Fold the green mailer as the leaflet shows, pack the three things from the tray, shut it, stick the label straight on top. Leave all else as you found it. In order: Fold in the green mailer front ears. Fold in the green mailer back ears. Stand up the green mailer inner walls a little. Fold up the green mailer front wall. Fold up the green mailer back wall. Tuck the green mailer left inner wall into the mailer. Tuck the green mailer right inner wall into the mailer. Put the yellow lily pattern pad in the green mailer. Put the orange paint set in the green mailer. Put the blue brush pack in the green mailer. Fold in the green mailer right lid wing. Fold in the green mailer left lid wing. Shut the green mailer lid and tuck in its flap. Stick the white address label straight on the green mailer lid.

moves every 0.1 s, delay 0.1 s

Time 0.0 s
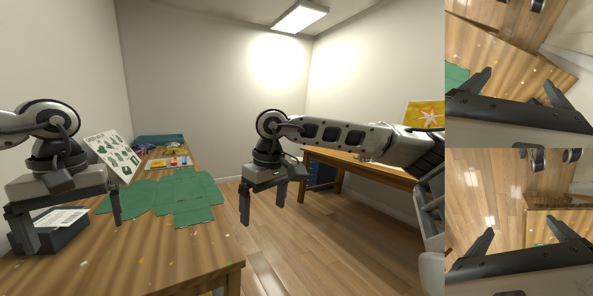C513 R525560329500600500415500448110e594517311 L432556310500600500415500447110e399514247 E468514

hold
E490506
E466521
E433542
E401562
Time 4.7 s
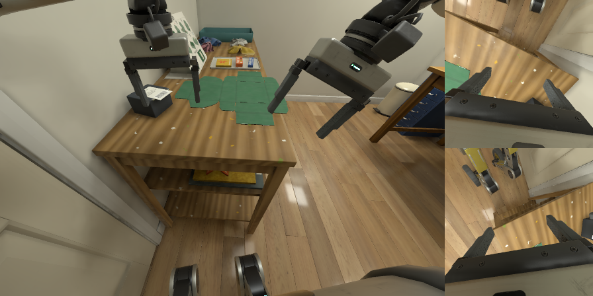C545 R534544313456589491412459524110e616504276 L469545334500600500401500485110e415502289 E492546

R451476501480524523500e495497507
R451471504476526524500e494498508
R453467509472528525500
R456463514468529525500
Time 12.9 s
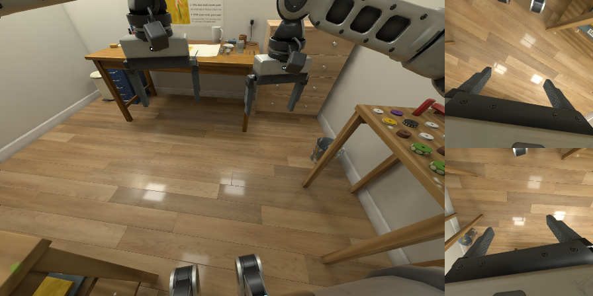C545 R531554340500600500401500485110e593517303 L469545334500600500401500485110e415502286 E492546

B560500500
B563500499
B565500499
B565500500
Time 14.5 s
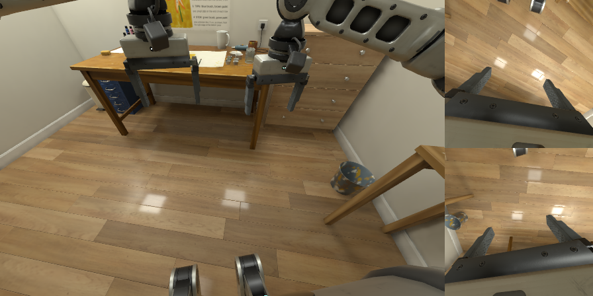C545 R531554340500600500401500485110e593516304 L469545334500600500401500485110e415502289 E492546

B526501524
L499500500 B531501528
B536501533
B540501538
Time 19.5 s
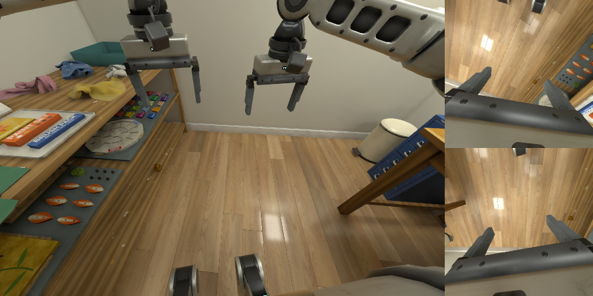C545 R531555340500600500401500485110e592517305 L470545334501600500401501484110e414502289 E492546

L513501495497495492500e498500499
L517501493497493490500e496498497
L520499491495491488500e496500498
L524498489493489485500e495501498
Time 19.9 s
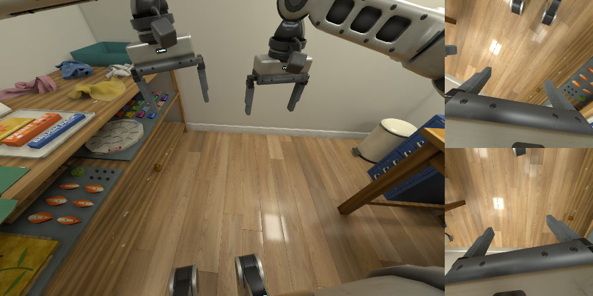C545 R531554340500600500401500485110e592517305 L476545331514599496404513475110e414502288 E492546

L528495488491486483500e494502498
L530492487489484482500e493502497
L532488486486482480500e493502497
L534483485483480479500e492503497
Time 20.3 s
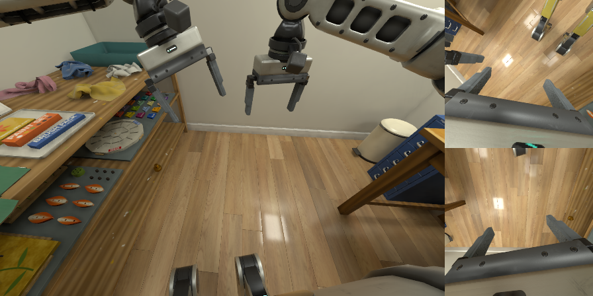C545 R531555340500600500401500485110e592516305 L489543326541590488418531452110e411503287 E492546

L534478486480478478500e492503497
L533473489476477478500e491504496
L530467492472475477500e491504496
L527462496467474477500e490504495
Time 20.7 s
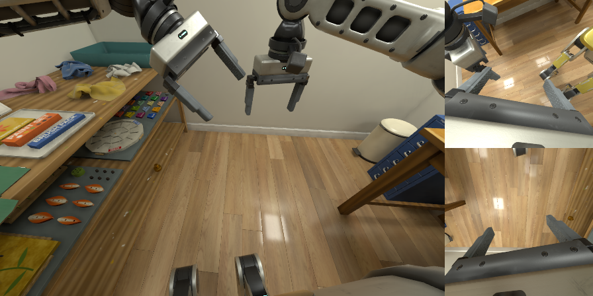C545 R531555340500600500401500485110e592517305 L504532320573566482452531418110e408504286 E492546

L522459502463473477500e490504495
L517458509459472477500e490504495
L510459516454473477500e489504494
L503463523450473477500e489505494
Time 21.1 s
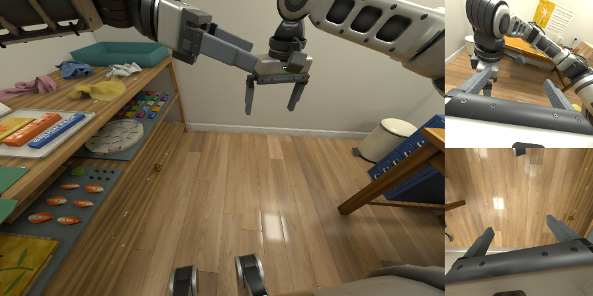C545 R531554340500600500401500485110e592517305 L513514322596527491495484401110e404505284 E492546

L496469531447474478500e489506494
L488477536445474477500e489506494
L481487540443474477500e489505493
L475500542441475477500e489504492
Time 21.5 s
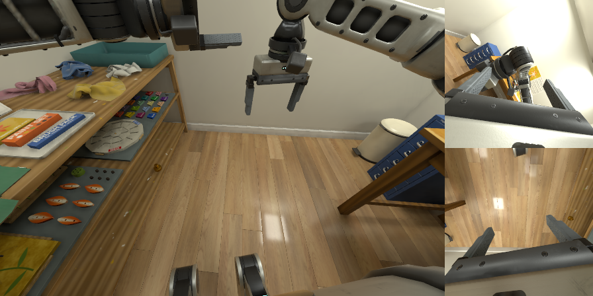C545 R531555340500600500401500485110e592517305 L509502336597497522510416447110e399507281 E492546

L470512543440474476500
L465523542441472476500
L461532537444472478500
L459539529448472480500
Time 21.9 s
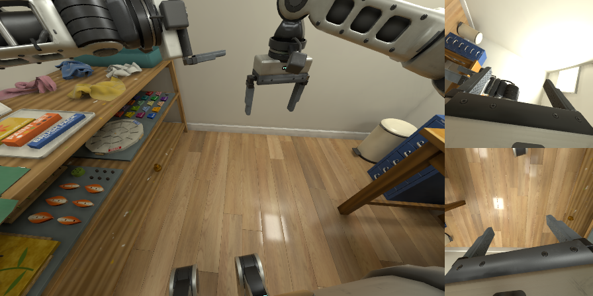C545 R531555340500600500401500485110e592517305 L495509355579503561479408532110e395510278 E492546

L460545519451471483500
L461549508453471485500
L463550497455472486500
L465550486456473488500e495507497
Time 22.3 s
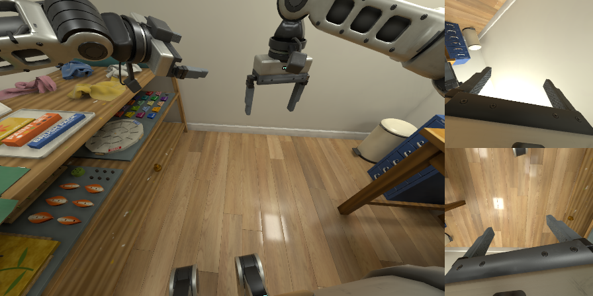C545 R531555340500600500401500485110e592517305 L478529361553538576437459565110e392512276 E492546

L468547478458474491500e496507498
L470542473462475494500e497504498
L471534471466477497500e497504498
L472526471470479500500e498504499
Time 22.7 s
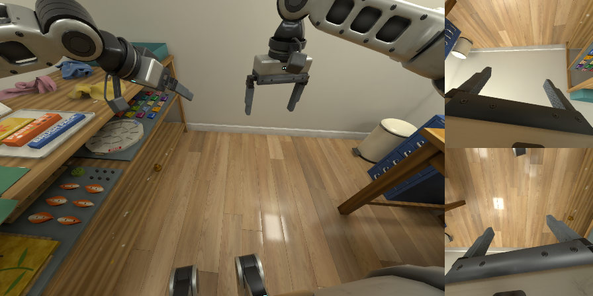C545 R531555340500600500401500485110e592517305 L464549351534574558411505546110e390514274 E492546

L473518474474481502500e500501500
L473511478478483504500e501500501
L474506481481485505500e501500501
L476503482483487506500e501502502
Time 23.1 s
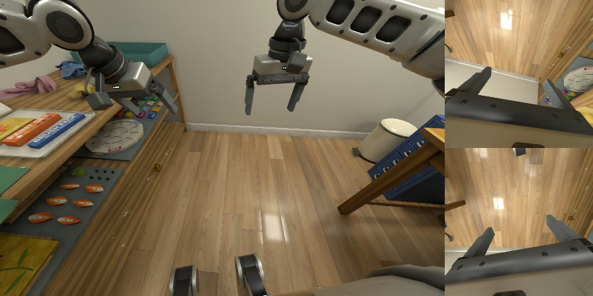C545 R531555340500600500401500485110e592517305 L452556340518593533402514515110e389516274 E492546

L479501482485489506500e501502502
L482500484487490505500e501500501
L484498485489491505500e501501501
L486497487490493504500e501500501
